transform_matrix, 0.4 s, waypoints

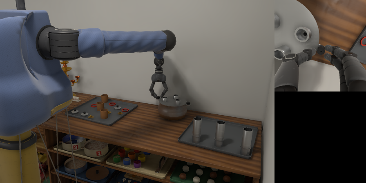R 934 -336 142, 1 0 -100, -30 96 0, 27, tips 0 -25 177, 15 24 178, -15 24 178. Base. Camera -838 -1066 823, 84 43 -32, 46 -89 -1
matrix: -0.955 -0.296 0.014 0.934 -0.296 0.955 -0.001 -0.336 -0.014 -0.005 -1.000 0.142; gripper: 0.027; thumb: 0.000 -0.025 0.177; index: 0.015 0.024 0.178; middle: -0.015 0.024 0.178
base: 0.000 0.000 0.000

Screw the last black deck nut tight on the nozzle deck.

matrix: -0.418 -0.908 0.016 0.936 -0.908 0.419 0.002 -0.334 -0.009 -0.014 -1.000 0.142; gripper: 0.026
